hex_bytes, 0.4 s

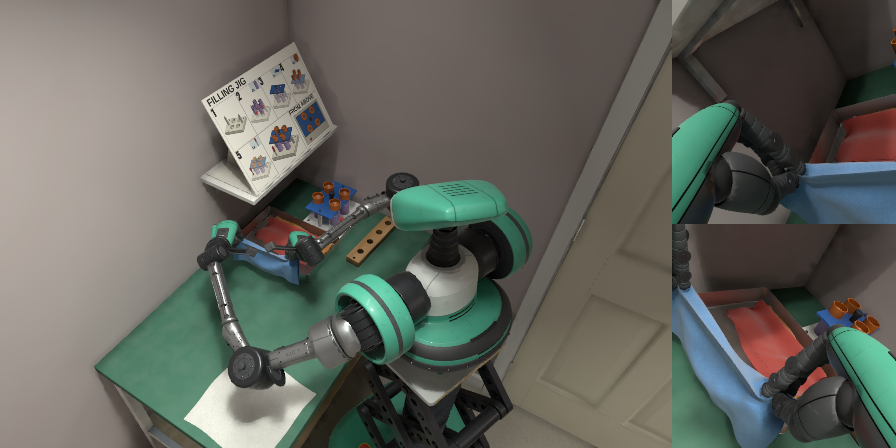R -121 1113 990, -23 96 14, -6 -15 99, 0, tips 14 45 121, 27 50 126, 6 60 123, -10 43 56, -22 42 51. L -293 1115 1064, 8 88 47, 4 47 -88, 0, tips 15 -42 123, 26 -48 125, 5 -55 122, -10 -43 56, -22 -42 51. Base. Camera 1273, 1 70 71, 100 -1 0

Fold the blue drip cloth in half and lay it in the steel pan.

82B8CE8767C97DA8A7FFF8008008008008008008008008008008008008008008007F96D28EF86482D897FFF800800800800800800800800800800800800800800800800800800
